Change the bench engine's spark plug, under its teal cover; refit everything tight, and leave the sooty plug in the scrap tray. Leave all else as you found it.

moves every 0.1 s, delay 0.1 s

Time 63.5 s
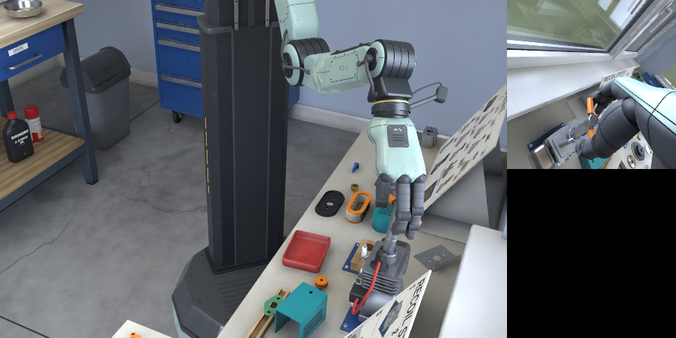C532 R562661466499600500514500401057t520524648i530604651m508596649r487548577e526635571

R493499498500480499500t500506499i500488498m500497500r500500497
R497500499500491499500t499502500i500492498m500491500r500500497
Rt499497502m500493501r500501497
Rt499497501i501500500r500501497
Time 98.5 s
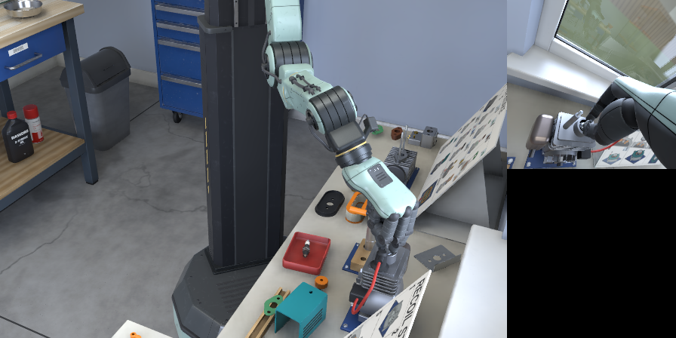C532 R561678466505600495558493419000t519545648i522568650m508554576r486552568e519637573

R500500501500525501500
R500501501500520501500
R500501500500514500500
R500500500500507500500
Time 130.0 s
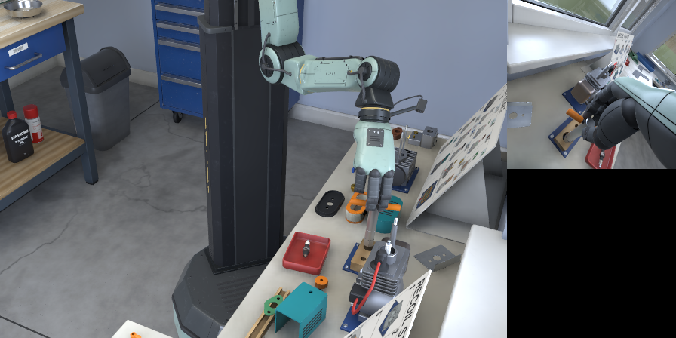C532 R564687512500600500486500401011t519539648i531570650m508569649r487552568e517650611

hold
R499499501497500499500
R499499501495500498500
R499500501496500499500
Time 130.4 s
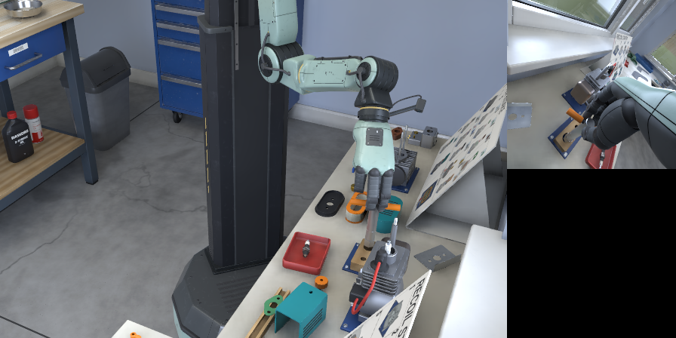C532 R564687512501600496486497401011t520539648i531570650m508569649r487552568e515651614

R500501501
R501502500
R500503500
R500503500
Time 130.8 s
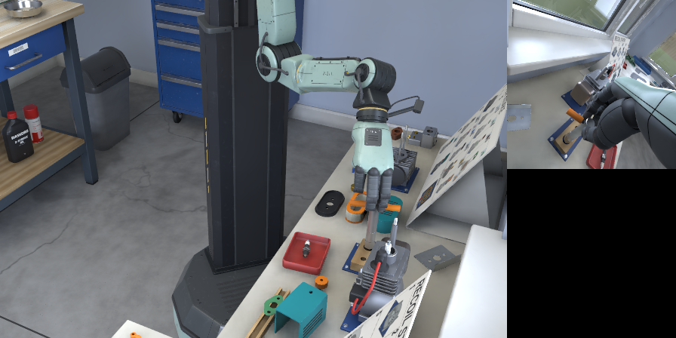C532 R564688512501600495486495401011t520539648i531570650m508569649r487552568e515651614

R499503500
R500505500
R500507500
R500505500
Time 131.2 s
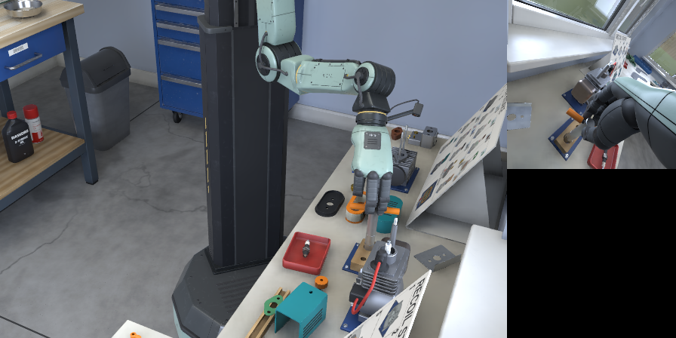C532 R564691512501600495486495401011t520539648i531570650m508569649r487552568e515651615

hold
hold
hold
R500500500500504499500
R500502500500508499500
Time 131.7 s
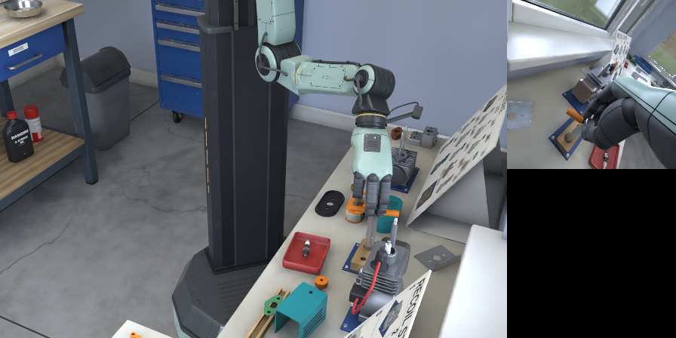C532 R564691512502600495485495401011t520539648i531570650m508569649r487552568e515651615

R501502500500508500500
R501502500500508501500
R500503500500508500500
R500503500500508500500
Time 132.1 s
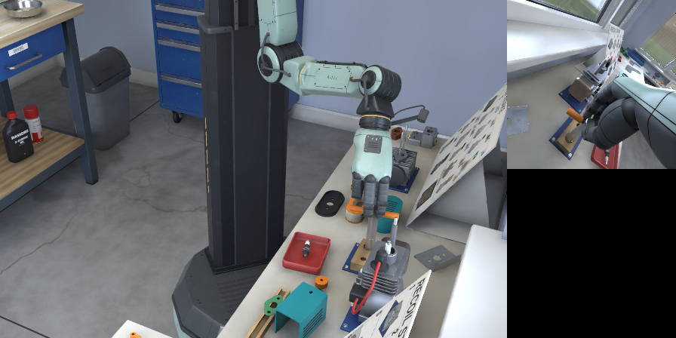C532 R564692512501600495474495404011t520539648i531570650m508569649r487552568e516651613

R500502500500508500500
R500502500500508500500t502513497i498491497m500495498
Rt500504499i499497499m500498499
Rt500499500i500501500m500501500
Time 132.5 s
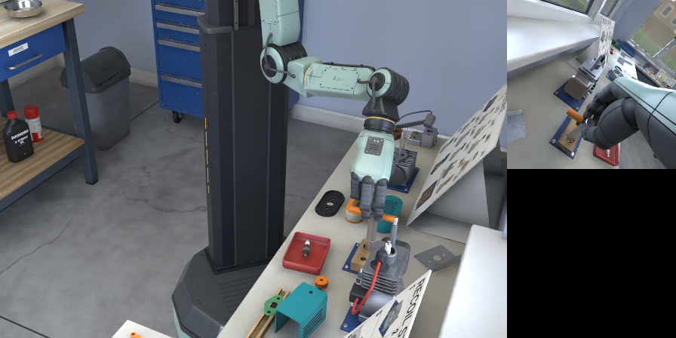C532 R564694512501600495461495408011t519539648i530570650m508569649r487552568e518650611

hold
Ri500501500m500501500
Rt500499500i500501500m500501500
Rt500497500i500503500m500503500
Rt500494500i500508500m500508500r500499503
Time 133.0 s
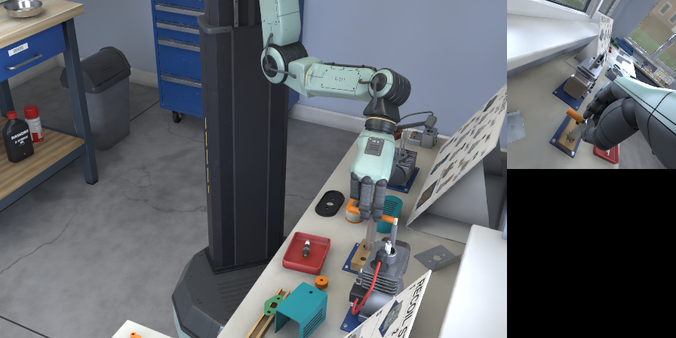C532 R564694512501600495461495408016t519537649i531572650m508571650r487552568e518650611

Rt500496500m500508500r500497507
Rt500499500i500504500m500505500r500497508
R500498500r500498507
R500489500r500500505
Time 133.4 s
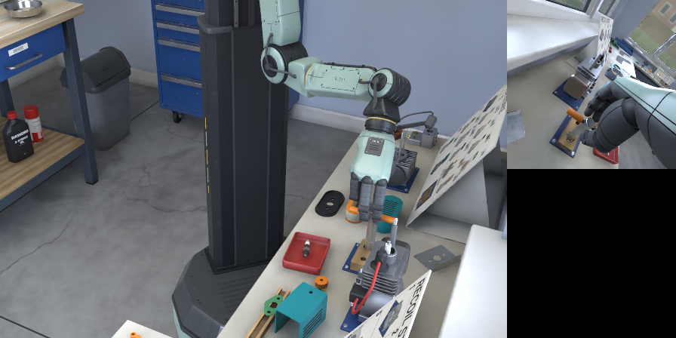C532 R564693512501600495461495408027t519533649i531579650m508579650r487548576e518650611

R499478498500499500500t500499500i500501499m500502500
R494468492501492500500t500495500i500505499m501505500r500500502
R489463485502483501500i500506500m501505500
R486464479502477501500m500504500
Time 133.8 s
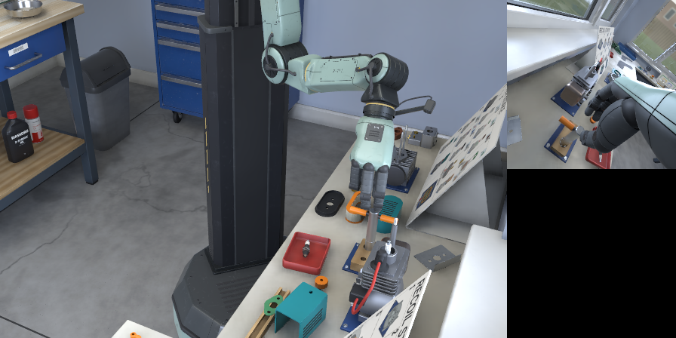C532 R562680509501600496474496404035t519529649i531583650m508583650r487548579e519650609

R485468476502475501500
R486473475502474501500
R489477473502472501500
R491483472501471500500
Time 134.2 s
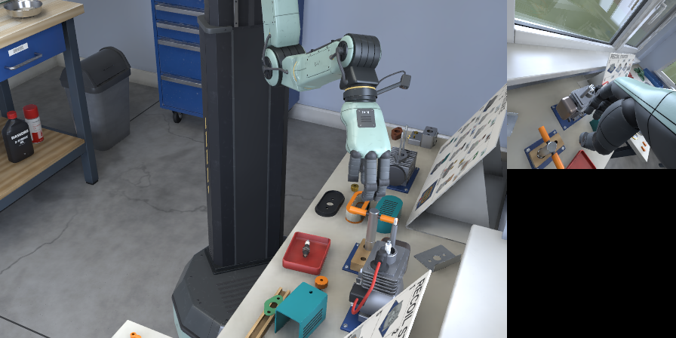C532 R556668497500600500514500401037t519528649i531585650m508585650r487548579e518648599

R493489471500470500500
R495492471500470500500
R496493471500470500500
R496493471499470500500
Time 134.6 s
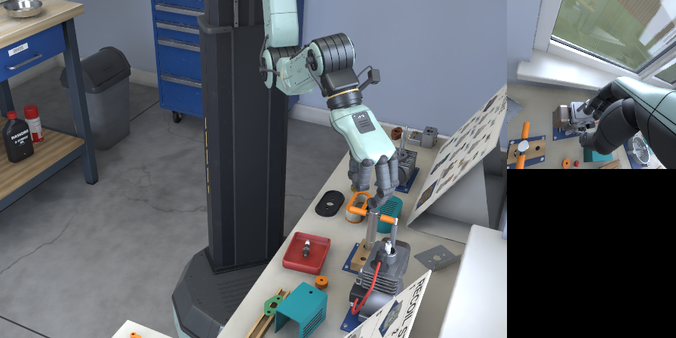C532 R553663484500600500558500418037t519528648i531585650m508585650r487548579e516642582

R497493471499470500500
R497494471500472499500
R497496472500474499500
R501501474499478500500
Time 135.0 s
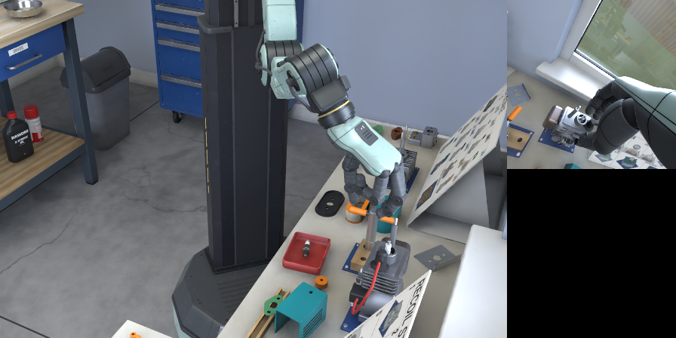C532 R552661471501600500587500451037t519528649i531585650m508585650r487548579e514631563

R506510475499485500500
R510516476500491500500
R511516480500495500500
R509514486499497500500
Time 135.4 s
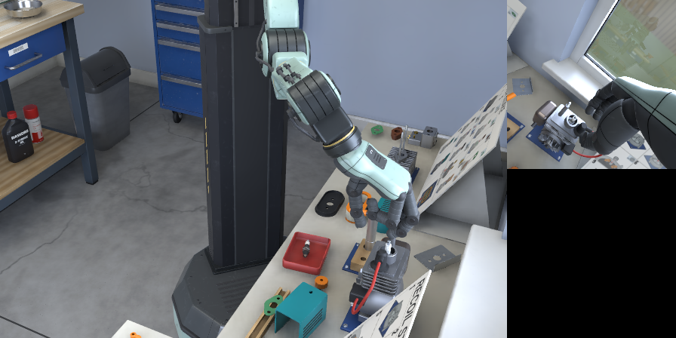C532 R555666462501600501594500466037t519528649i531585650m508585650r487548579e515622553

R504508494
R501502499
hold
hold
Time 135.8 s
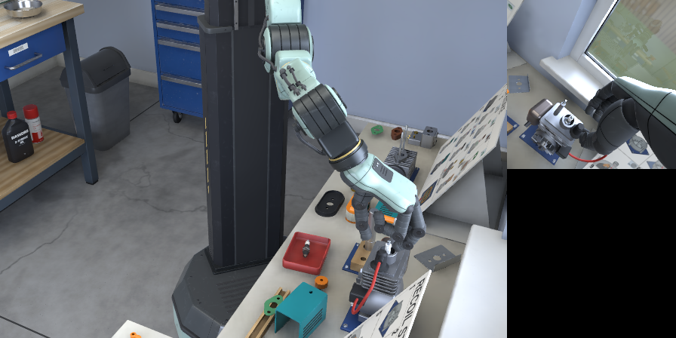C532 R557669459501600500595499468037t519528649i531585650m508585650r487548579e516618549

R500507500t500503500i500498500m500498500
R501514500t500504500i500495500m500496500
R501518501t501505500i500498500m500498500
R500518501t500501500i500499500
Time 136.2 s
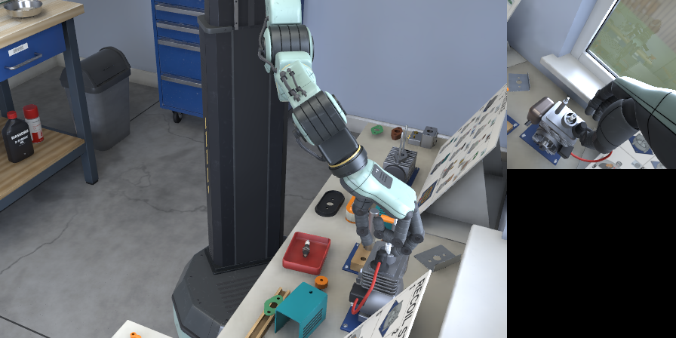C532 R557674459501600500595499468031t519532649i531581650m508582650r487548579e516619550

R500516501i500499500
R500513500t500506499i500495499m500496499r500500499
R501507500t500500501i500498500m500499500r500500501
Rt500503500i500498500m500499500r500501500
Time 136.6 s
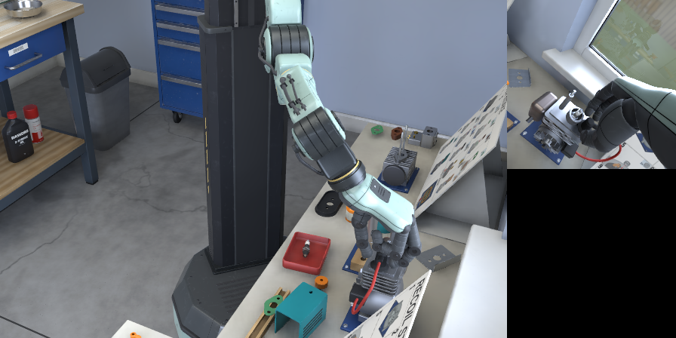C532 R557680459501600500595499468025t520535648i531579650m508580649r487548579e516619550

Rt500497501i500502501r500500501
Rt500501500i500499500m500499501
Rt500505500i500495500m500496501
Ri500494500m500495500
Rt500505500i500494500m500494500
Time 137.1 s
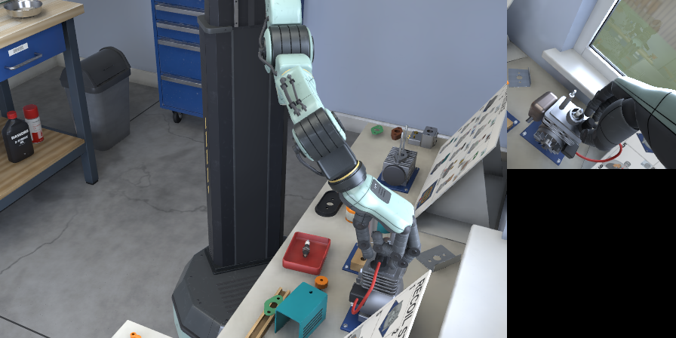C532 R557679459501600500595499468022t520536649i531577650m508578650r487548580e517619550

Rt500505500i500494500m500494500
Rt500504500i500493500m500495500
R499501501t500502500i500498500m500494500
Rt500504498i499495498m500498498r500500499
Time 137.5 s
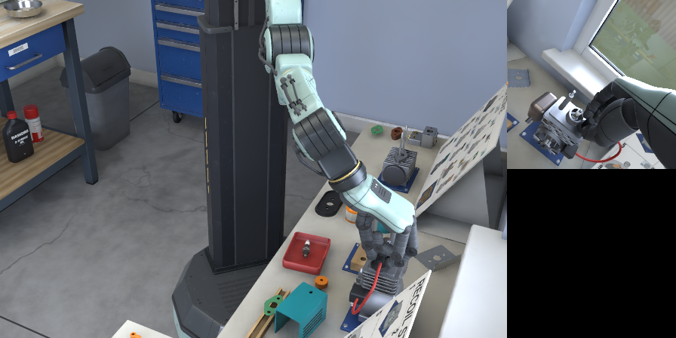C532 R557679459501600500595499468013t520540649i531573651m508573651r487548580e517619550

Rt501511496i499492497m500495497r500500497
Rt501518494i498489496m500493496r500500496
Rt501518494i498488496r500500496
Rt501516495m499492497r500500496
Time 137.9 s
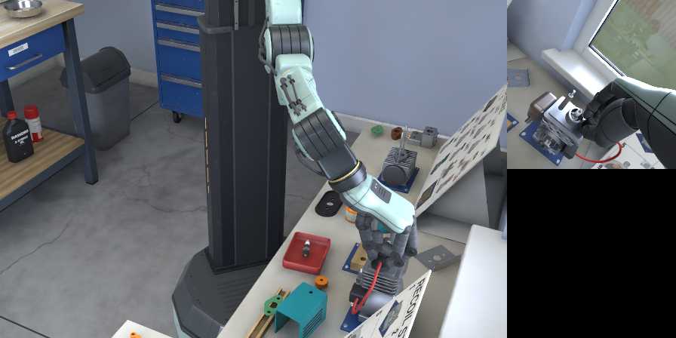C532 R557679459501600499595499468011t520542648i531573651m508572650r487548577e517619550

Rr500500497
Rr500500497
Rr500501497
R499500501
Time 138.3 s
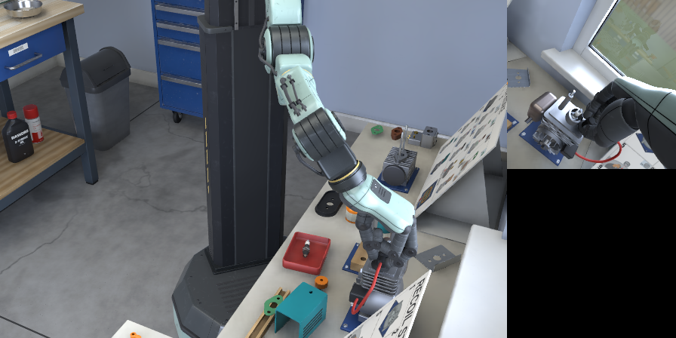C532 R557679459501600499595499467010t520543648i531573651m507572650r487548573e516619550

R499494501r500501497
R499486501
R500478502r500501497
R501475502t501511497i499492498m501495498
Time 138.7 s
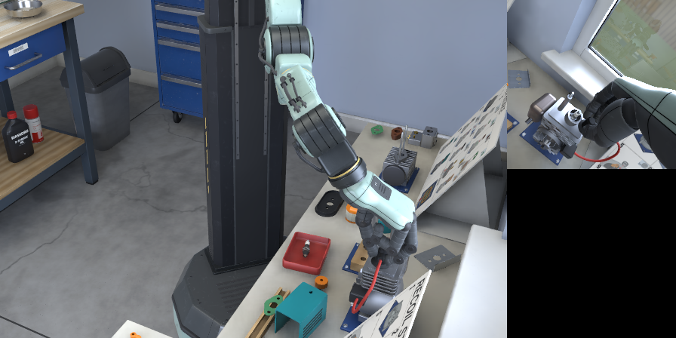C532 R557676459501600500595499468010t520542648i531572650m507572650r487550570e516619550

R505481507500497500500t501512496i499492497m501494497r500502499
R508490512500495501500t501511497m500495498r500502499
R509497514500494501500t501513496m499494497
R509500513501494500500t501515495
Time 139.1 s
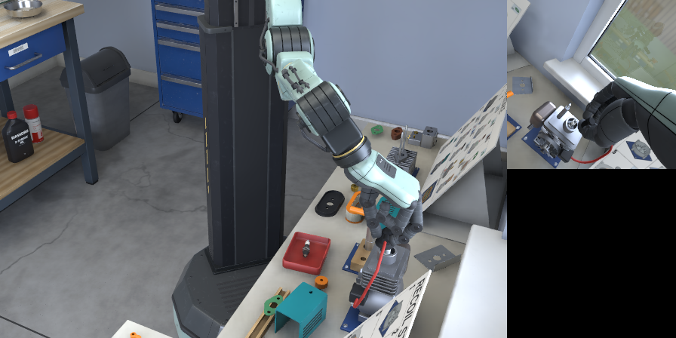C532 R559668463500600499596500472011t519541649i531571650m508572650r487552567e518621552

R506500508t502517495i498492498m500493497
R502500502t502518494m500492497
Rt502517494i498491497
hold
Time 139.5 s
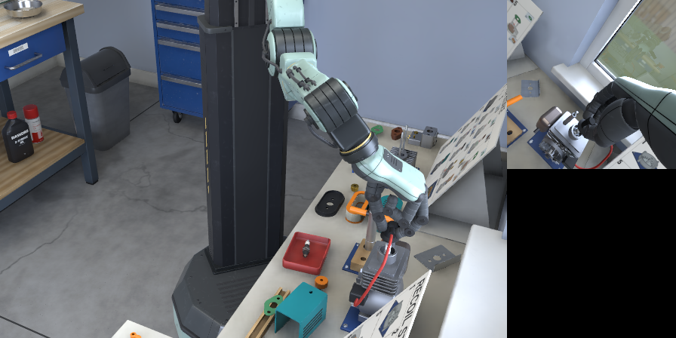C532 R561668466500600500597500476010t519542648i531571650m508572650r487552567e518622552

R500500500500500499500
R498502500500500495500
R497504500500500492500
R497504500500500494500
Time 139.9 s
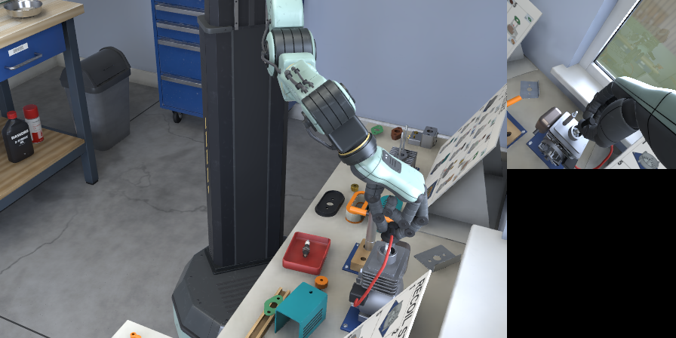C532 R561669466505600500597495476010t519542648i531571650m508571650r487552567e516622553

R499503500
R500503500
R501503500t502512497i499494498m500495498
R501503500
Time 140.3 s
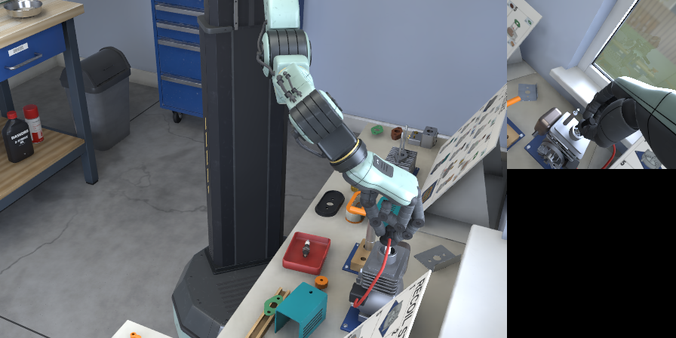C532 R561670466509600500597492476010t519542648i531571650m508571650r487552567e516622553

R500503500
R499505500
R500508501
R500508501
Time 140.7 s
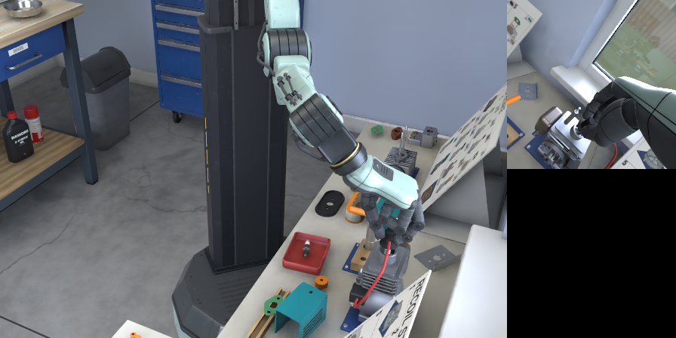C532 R561673466509600500597492476011t520542649i532571650m508572650r487552567e516623553

R500507500
R500504499
hold
hold
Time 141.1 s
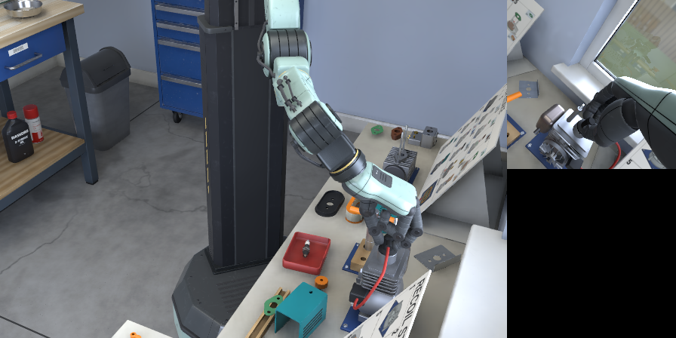C532 R561675466509600500597492476011t520542649i532571650m508572650r487552567e516623553

R500505500t502515495i498492498m499493497
R500510500t503522492i497489496m499490495r500499501
R500513500t503525491i497487496m499489495
R500517500t504527489i497485494m500488494
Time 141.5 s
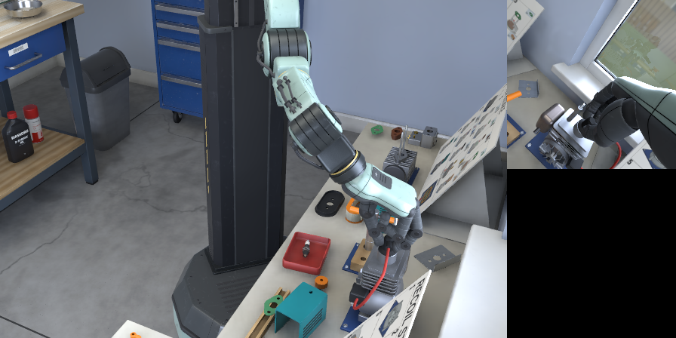C532 R561676466509600500597491477010t520542648i531571650m508571649r487552567e516622553

R500517500t503530487i497484494m500486494
Rt504532486i497483493m499486493r500501499
hold
Rm499486494
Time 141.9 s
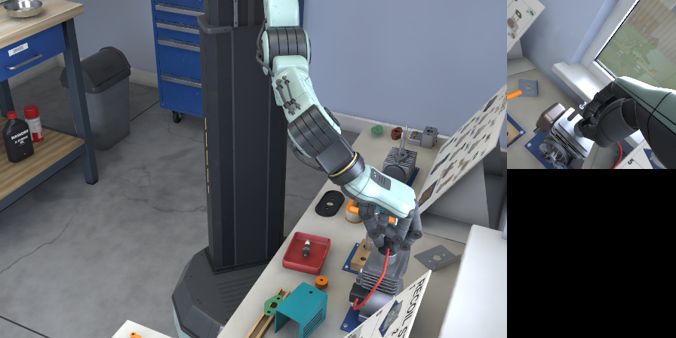C532 R561677466509600499597491477008t520543648i531571650m508571649r487551568e516622553

R501514500
R501510500
R501505500
R501501500
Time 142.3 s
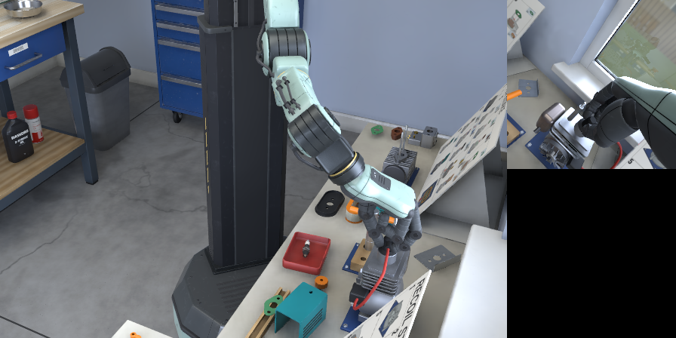C532 R561677466509600500597491476008t520543648i532571650m507571649r487552567e516623553

R501498500
R500497500
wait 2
R501499500t502516495i498491498m500493497
R501501500t500501500i500499500m500499500
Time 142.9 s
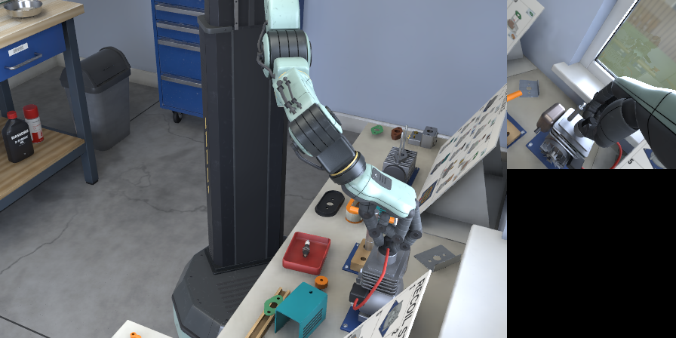C532 R561677466508600500597492476009t520543648i532571650m507571649r487552567e516623553

Rt500499500i500501500m500501500
R500499500t500502500i500500499m500499500
R500490500t500502499m500500499
R499479500500501500500t500502499i500500499
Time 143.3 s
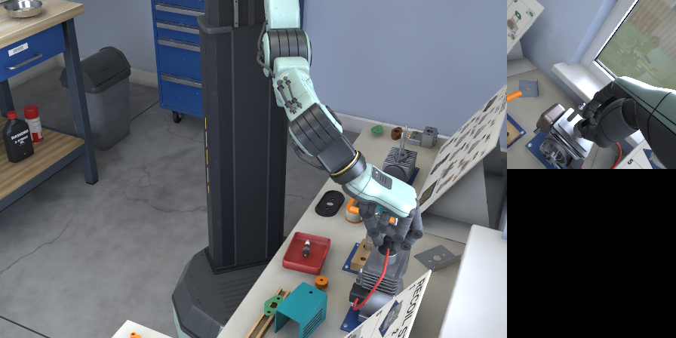C532 R561675466508600500597492476013t520540649i532572650m507572650r487552567e516623553

R491472503500505501500t500498499i500504500m500504499
R481474506500510502500t500492499i499508500m500508500r500498504
R469486509501517504500t500489501i499510501m500511501r500498506
R459499509502522505500t500488501i499511501m500511501r500499506
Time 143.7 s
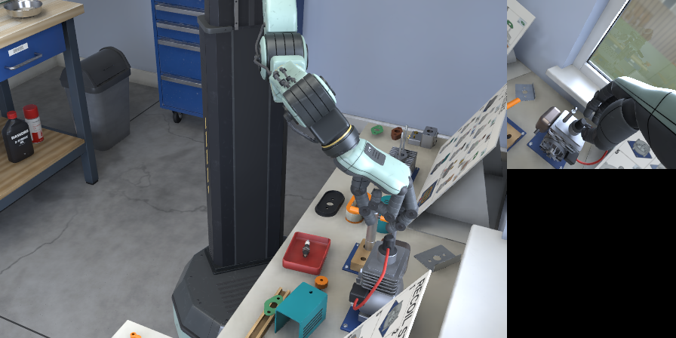C532 R553665468505600499592495462025t520534648i531579650m507579649r487550570e513628559

R457510505501521504500t500488501i499511501m501511501r500499507
R461517499501516503500t500488500i500511500m501511500r500499506
R466525491501509502500t500488500i500511500m500511500r500498505
R470532484500504501500t500489500i500511500m500511500r500499503
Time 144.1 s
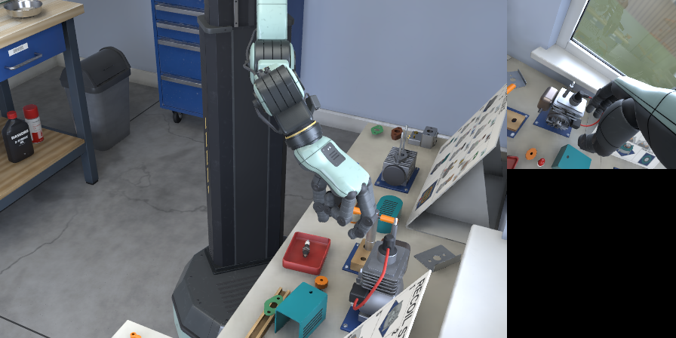C532 R535671468501600500580499440054t520520649i531593650m508593650r487549578e508633565

R473536481t500489500i500510500m500511500
R475538482m500507500
R482540487m500503500
R490540492
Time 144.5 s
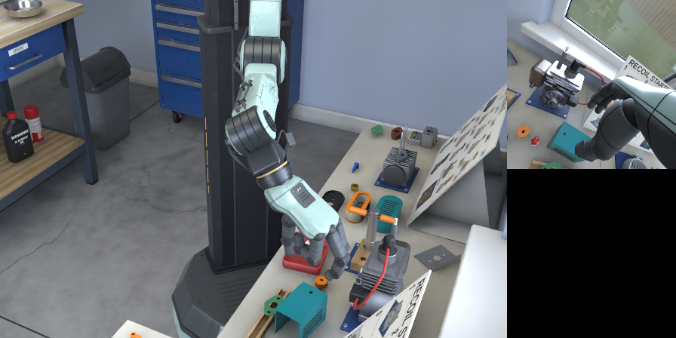C532 R525689460501600500580499439074t520510649i531603650m508603650r487548580e503629560

R496533496499500501500
R500524500
R501513500
hold
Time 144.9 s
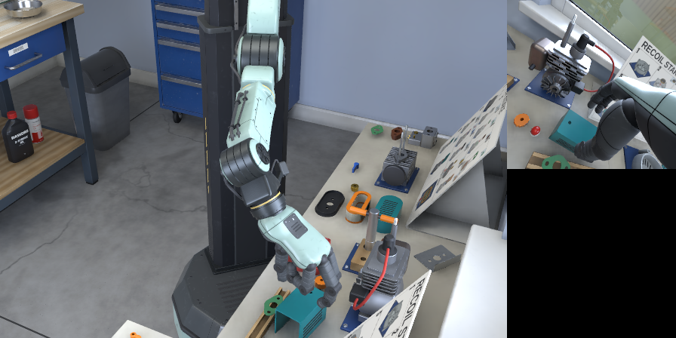C532 R524700459500600500579500439075t520509649i531603650m508603650r487548580e503627558

hold
R500500501
R500501501t500502500m500498500
R500507500t500501500i500501500m500499500
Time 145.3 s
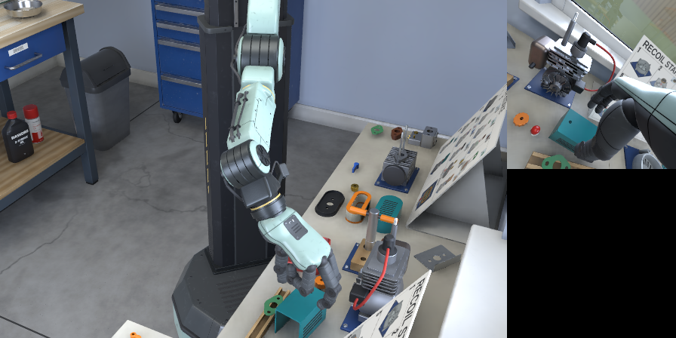C532 R523700459500600500580500439074t520509649i531603650m508603650r487548580e503627558

R500514500t500506500i499499500m500497500r500500499
R499518500t500501500i500500499m500499500r500500501
R499520501t500501500i500497500m500498500r500500501
R499518501t500506500m500496500r500500499
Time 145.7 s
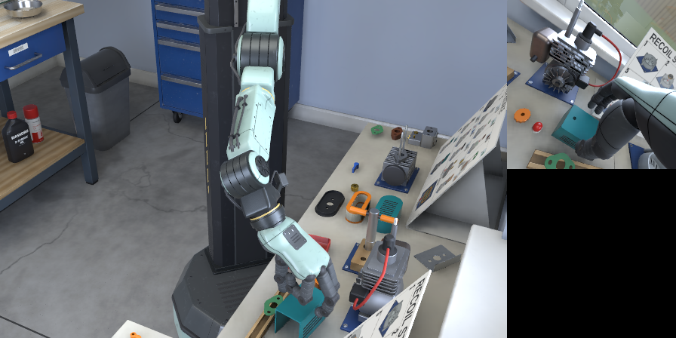C532 R523707459500600500580500439070t520512649i531602650m508601650r487548580e502625556

R499514500t499500500i500498500m500499500r500500499
R500507500t500499500
Rm500502500r500500501
hold
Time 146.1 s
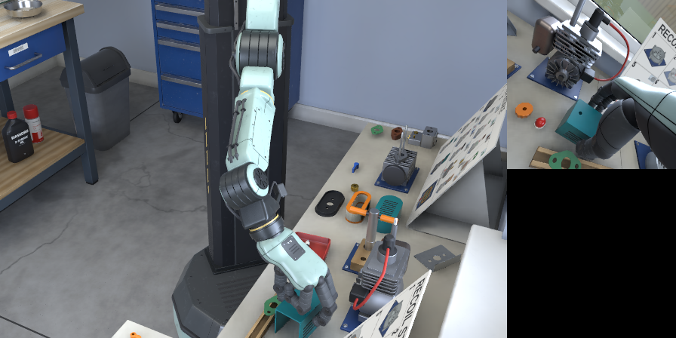C532 R523711459500600500579500439068t520513649i531600650m508600650r487548579e502624554

Rt500501500i500498500m500498500
Rt500505500i500495500m500495500
Ri500495500m500495500
Rt500505500i500495500m500495500
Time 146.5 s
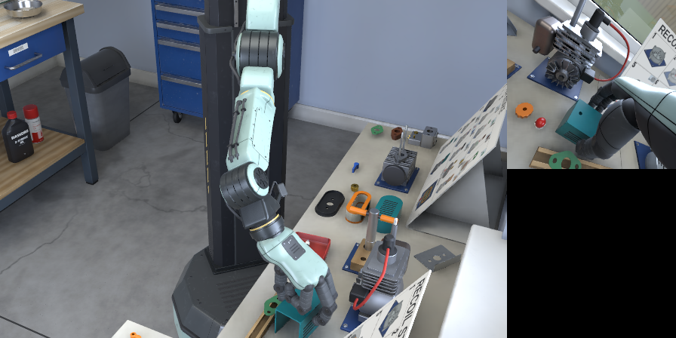C532 R523711460500600500580500439061t520516649i531596650m508596650r487548580e502624554

Rt500504500i500495500m500495500
Rt500504500i500495500m500495500
Rt500499500i500495500m500499500
Rt500504499i500499500m500498499r500500499
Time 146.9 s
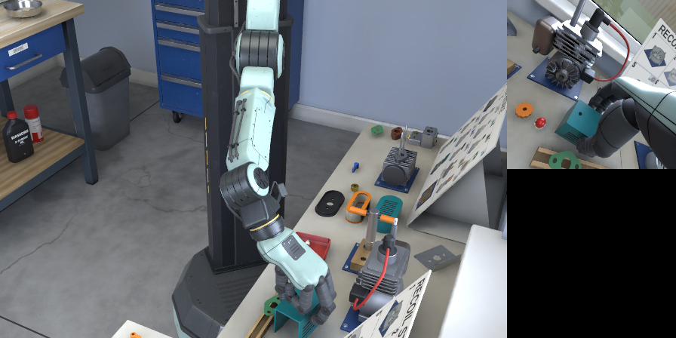C532 R523711460500600500580500439055t520518649i531592650m508592650r487548580e502624554

Rt500512498i499496499m500495498r500500497
Rt501520497i499494499m500492498r500500496
Rt501519497i499492499m500491498
Rt501520497i499490499m500490498r500500496
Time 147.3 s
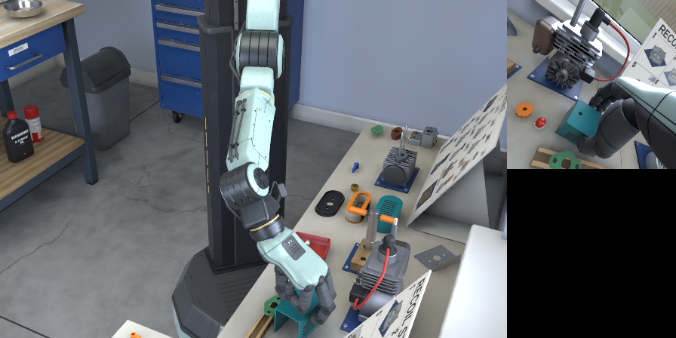C532 R523711460500600500580500439052t520520648i530592650m508592650r487548576e502624554

Rm500489498
Rr500500497
Rr500501497
R500498500
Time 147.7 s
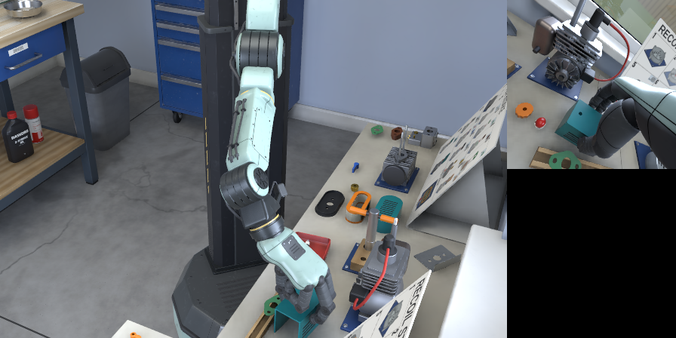C532 R523711460500600500580500439052t519520648i530591650m508591650r487549572e502624554

R500488500t502520497r500501497
R500477500
R500468502r500501497
R502463504501499500500
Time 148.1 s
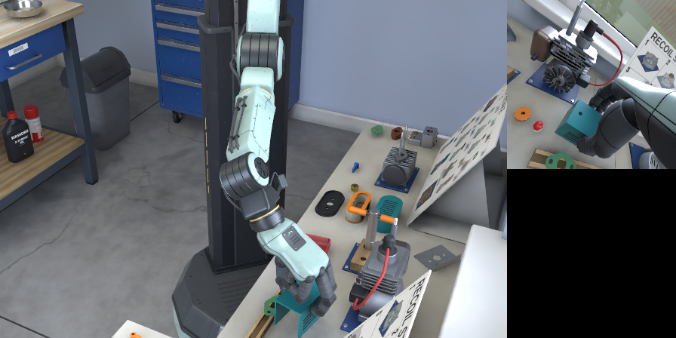C532 R523704459500600499579499439052t520520648i530591650m508591650r487550570e503626557

R505460507501496500500
R508457511500494500500t501520497r500501499
R510455514500494500500
R511454516501493500500
